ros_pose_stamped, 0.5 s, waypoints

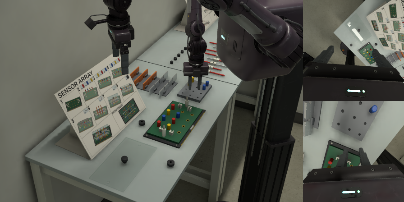R 84 -370 945, 0 0 -100, -96 26 0, 30. L 512 -12 1336, 0 0 -100, 0 -100 0, 110. Base. Camera 764 1111 1967, -25 -79 -56, -95 30 0
right_pose: {position: {x: 0.0839, y: -0.3704, z: 0.9454}, orientation: {x: 0.607, y: -0.795, z: 0.000, w: 0.002}}
right_gripper: {position: 0.0305}
left_pose: {position: {x: 0.5117, y: -0.0119, z: 1.3361}, orientation: {x: -1.000, y: 0.000, z: 0.001, w: 0.001}}
left_gripper: {position: 0.1100}
base: {forward: 0.0000, left: 0.0000, turn_left: 0.000}

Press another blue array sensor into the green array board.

right_pose: {position: {x: 0.0031, y: -0.4418, z: 0.9326}, orientation: {x: 0.736, y: -0.677, z: 0.002, w: 0.000}}
left_pose: {position: {x: 0.5115, y: -0.0120, z: 1.3361}, orientation: {x: -1.000, y: 0.000, z: 0.001, w: 0.001}}
base: {forward: 0.0001, left: 0.0000, turn_left: 0.000}
